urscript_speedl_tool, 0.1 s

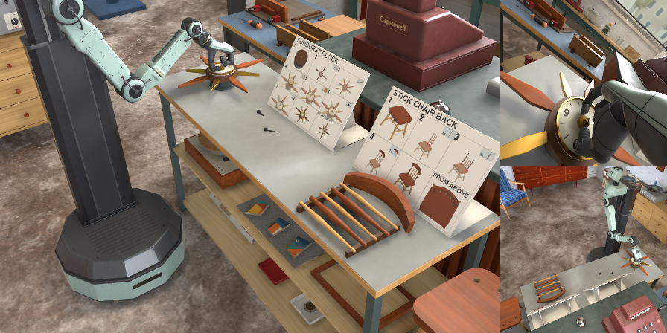R -173 1032 2101, 2 100 1, 86 -2 51, 13, tips 17 34 129, 30 77 131, 8 53 84, -14 50 75. Base. Camera 1105, -3 60 80, 100 5 0

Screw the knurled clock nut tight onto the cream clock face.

speedl(in_tool([0.000, 0.000, 0.000, 0.00, 0.00, 0.00]), a=5)
rq_move(242)
set_thumb([-0.001, 0.023, -0.005])
set_index([-0.003, -0.021, -0.005])
set_middle([0.000, 0.000, 0.000])
set_ring([0.000, 0.000, 0.000])
set_base([0.000, 0.000, 0.00])
